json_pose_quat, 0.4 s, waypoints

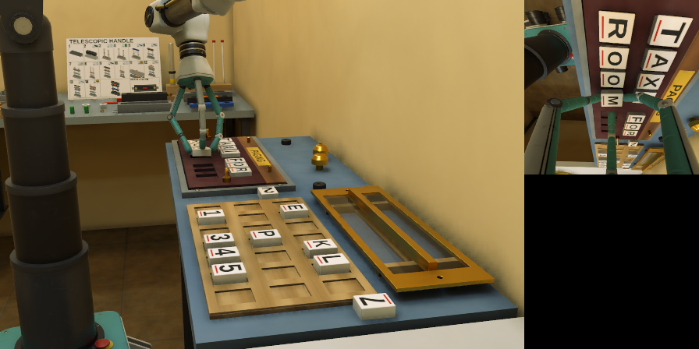R 342 -34 43, -5 -41 -91, 81 -55 20, 39, tips 0 -28 199, 25 16 200, -17 10 198. Base. Camera 25 -1263 360, 34 90 -29, 94 -35 0
{"arm": {"position": [0.342, -0.034, 0.043], "rotation": [0.174, 0.871, 0.444, -0.117], "gripper": 0.039, "thumb": [0.000, -0.028, 0.199], "index": [0.025, 0.016, 0.200], "middle": [-0.017, 0.010, 0.198]}, "base": [0.000, 0.000, 0.000]}

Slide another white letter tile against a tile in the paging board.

{"arm": {"position": [0.341, -0.032, 0.041], "rotation": [0.178, 0.878, 0.430, -0.107], "gripper": 0.024, "thumb": [0.000, -0.023, 0.198], "index": [0.019, 0.008, 0.198]}}
